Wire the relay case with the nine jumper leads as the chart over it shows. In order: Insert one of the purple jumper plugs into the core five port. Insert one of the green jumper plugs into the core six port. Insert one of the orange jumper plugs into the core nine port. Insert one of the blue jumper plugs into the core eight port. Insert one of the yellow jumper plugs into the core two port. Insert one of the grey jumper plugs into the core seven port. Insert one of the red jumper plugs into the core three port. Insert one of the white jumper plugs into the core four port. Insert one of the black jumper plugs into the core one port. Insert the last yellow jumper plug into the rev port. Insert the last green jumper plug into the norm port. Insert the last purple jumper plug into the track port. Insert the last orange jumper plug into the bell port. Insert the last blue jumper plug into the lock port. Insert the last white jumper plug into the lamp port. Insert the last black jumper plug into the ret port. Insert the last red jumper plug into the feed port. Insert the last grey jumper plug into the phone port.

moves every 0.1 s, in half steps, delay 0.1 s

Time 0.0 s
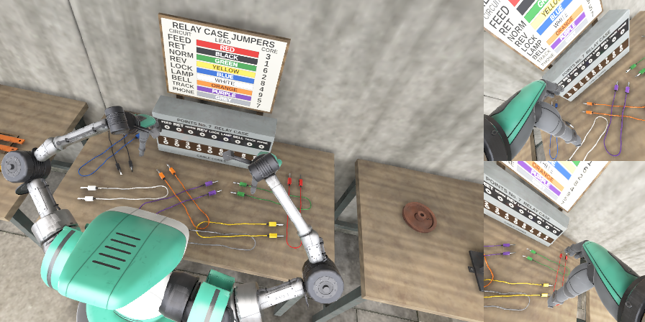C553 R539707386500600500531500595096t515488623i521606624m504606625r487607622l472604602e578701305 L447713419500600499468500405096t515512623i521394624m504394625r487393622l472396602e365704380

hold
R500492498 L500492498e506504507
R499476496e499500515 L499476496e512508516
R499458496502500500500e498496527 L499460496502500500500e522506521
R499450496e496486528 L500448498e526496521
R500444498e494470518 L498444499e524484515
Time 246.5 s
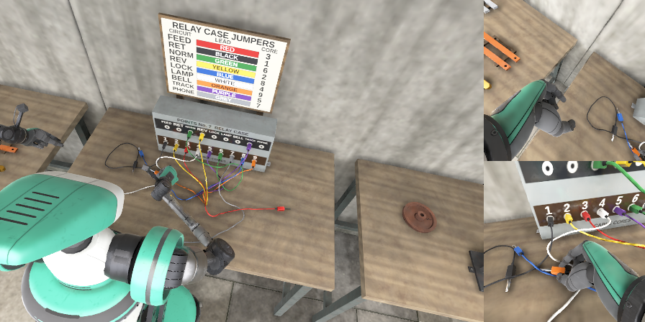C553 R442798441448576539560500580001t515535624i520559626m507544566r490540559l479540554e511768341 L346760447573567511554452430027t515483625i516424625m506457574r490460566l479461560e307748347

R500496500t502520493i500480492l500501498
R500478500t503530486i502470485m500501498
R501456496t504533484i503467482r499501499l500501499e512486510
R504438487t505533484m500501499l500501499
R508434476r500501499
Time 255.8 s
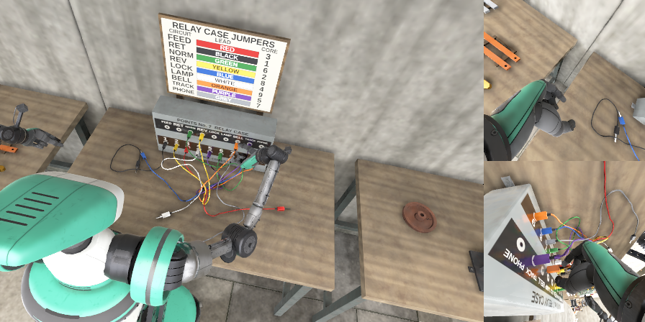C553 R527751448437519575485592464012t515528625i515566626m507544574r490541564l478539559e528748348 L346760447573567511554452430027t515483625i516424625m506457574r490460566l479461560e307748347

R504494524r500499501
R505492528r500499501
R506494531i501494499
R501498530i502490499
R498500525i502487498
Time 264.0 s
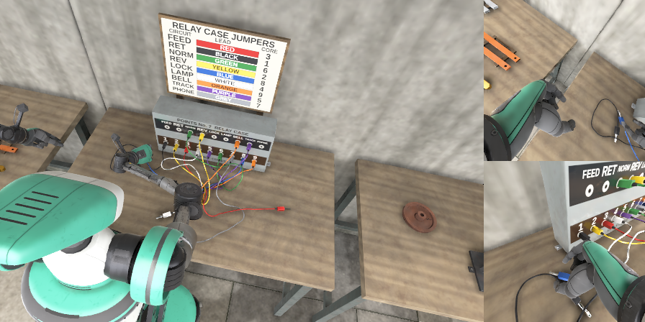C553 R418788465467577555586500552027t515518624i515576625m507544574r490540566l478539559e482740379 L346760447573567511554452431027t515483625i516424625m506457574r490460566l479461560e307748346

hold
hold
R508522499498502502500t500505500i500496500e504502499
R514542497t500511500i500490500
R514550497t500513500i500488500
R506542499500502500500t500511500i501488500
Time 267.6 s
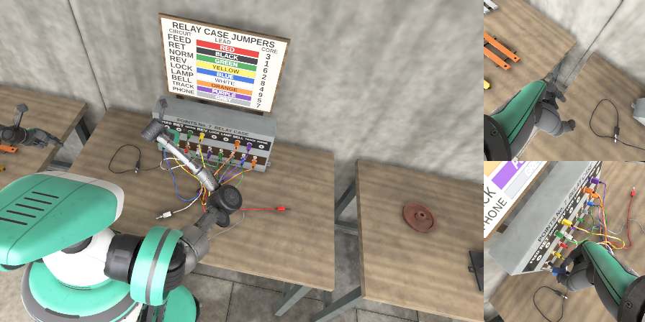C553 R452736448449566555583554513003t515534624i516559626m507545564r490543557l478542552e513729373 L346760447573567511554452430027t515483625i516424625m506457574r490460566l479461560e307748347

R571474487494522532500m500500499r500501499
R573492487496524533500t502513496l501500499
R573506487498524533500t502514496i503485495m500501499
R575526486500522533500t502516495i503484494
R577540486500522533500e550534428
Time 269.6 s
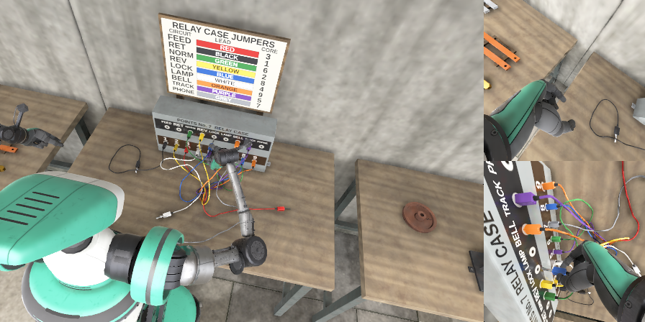C553 R499755449447529580528595485003t515534624i516559625m507545562r490543556l478542551e535746337 L346760447573567511554452431027t515483625i516424625m506457574r490460566l479461560e307748347

Rt502518494
Rt502517494i503484494
Rt502516495
Rt502515495i503485495
R500500502502496500500i501486495
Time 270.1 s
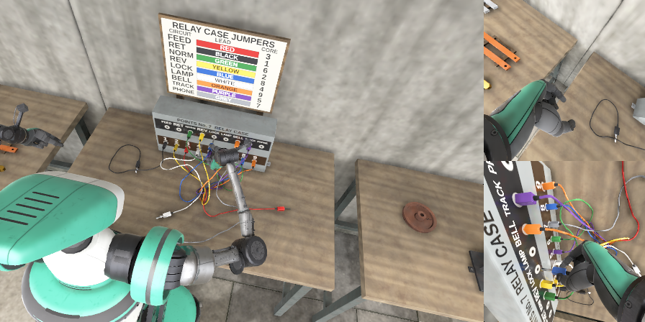C553 R499755448447529580528595485003t515534624i518558626m507545562r490543556l478542551e535746337 L346760447573567511554452431027t515483625i516424625m506457574r490460566l479461560e307748347

R501500504506494499500t502514496
R502500512506494499500t502513496i501487495
R503498518504496499500t502512497
R504498524t502511496i502489496
R502500524i501489497
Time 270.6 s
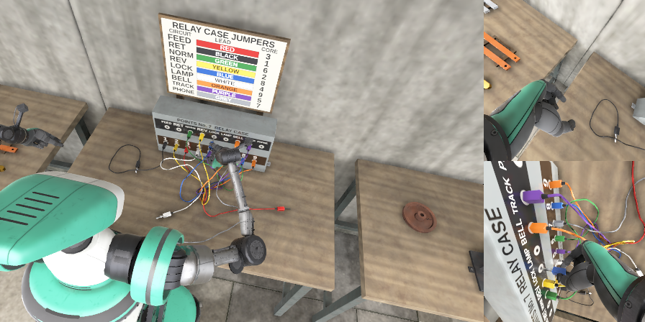C553 R499755451444526579530595489003t515534624i516558625m507545562r490543556l478542551e535746338 L346760447573567511554452430027t515483625i516424625m506457574r490460566l479461560e307748347

R502500524t501511497i501490497
R504498522t501513496i501487495
R505498515i502486495
R502500510t503512497i502487496
Rt504513496i503486495
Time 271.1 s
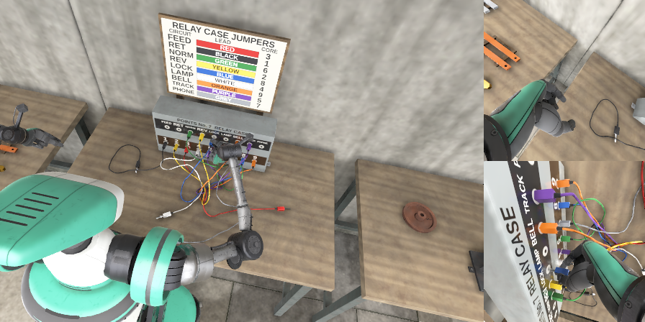C553 R500754456444526579530595489003t514534624i516559626m507545562r490543556l478542551e533746342 L346760447573567511554452430027t515483625i516424625m506457574r490460566l479461560e307748347

hold
Rt504511497i502487496
hold
Rt505520493i503478491m500500502r500500501l500500501
Rt506531486i506468484
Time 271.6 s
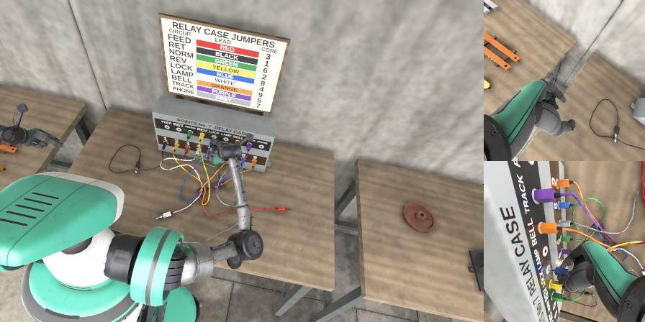C553 R500755456444526579530595489002t514535624i516559626m507545563r490543557l478542551e533746343 L346760447573567511554452430027t515483625i516424625m506457574r490460566l479461560e307748347

Rt507532484i507467482m500500501
Rt507533484i507466482r500500499
Rm500500499l500500499
Rt507532485i507467482
hold
R502498510500498500500
R505498515500496500500
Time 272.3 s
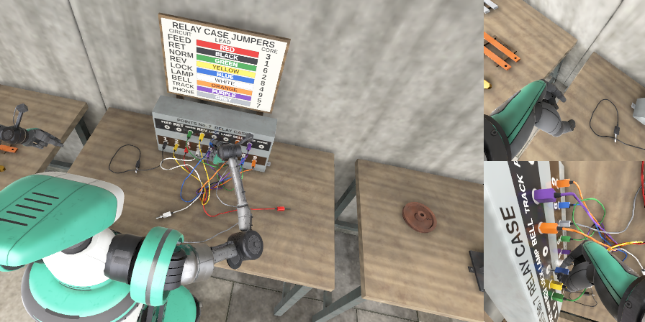C553 R500755456444526579530595489001t514536624i516559626m507545563r490543556l478542551e533746343 L346760447573567511554452430027t515483625i516424625m506457574r490460566l479461560e307748347

R505498517502494502500
hold
hold
hold
hold
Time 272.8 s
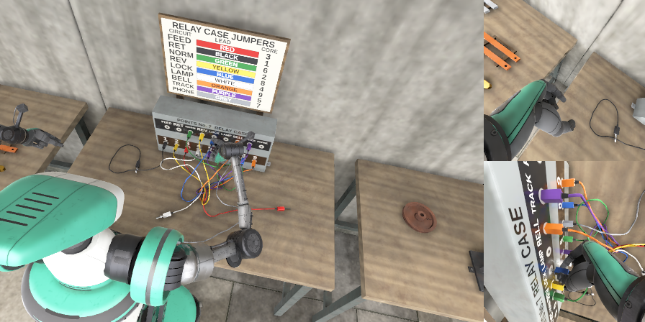C553 R500754457442526577529595491001t514536624i516559626m507545563r490543556l478542551e532746344 L346760447573567511554452430027t515483625i516424625m506457574r491460566l479461560e307748347

Rt507531486i507468484
R501498508t503515495i503484494
R502498510t500499500i501500500
R499498508i500501500
R498498502t501498500i500501500
R497498484t501498500i499501499
R496496466t500497500i499502499
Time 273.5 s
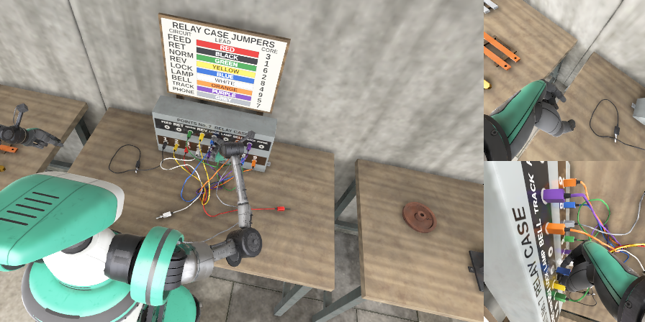C553 R501754458442525577529595491005t514534624i516562626m507545563r490543556l478542551e532746344 L346760447573567511554452431027t515483625i516424625m506457574r490460566l479461560e307748347

R494496458t500495500i499504499m500501503r500500503l500499501e520494466
R495494460t501496500i500504499m500500505r500499504l501498505
R494486477i500502500m500499505r500496505l501499504
R493478495m499498507r500498506l501499506
R496482509r500500504
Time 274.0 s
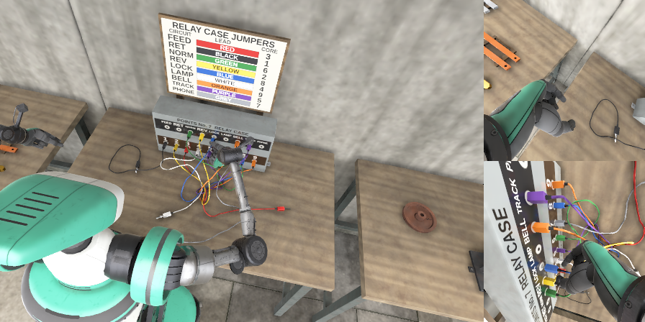C553 R499753450442525577529595491012t515529624i515566625m507545567r490541560l478540554e536745338 L346760447573567511554452430027t515483625i516424625m506457574r490460566l479461560e307748347

R499492516i500499500m499500505r500501503l501499504
R502496520m500500502r500500502l500500502
R502494524m500500502l500500501
R504492532i500498500r500500501
R505494538i501495500r500500501
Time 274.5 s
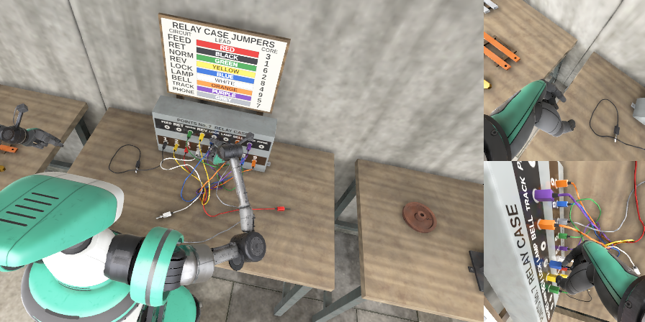C553 R499750452441526577529595490013t515528624i514570626m506543574r490540565l478539559e534744342 L346759446573567511554452430027t515483625i516424625m506457574r490460566l479461560e307748347

R503496536i501493500
Ri501492499
R499498518504502499500i501492499
hold
Ri502491498
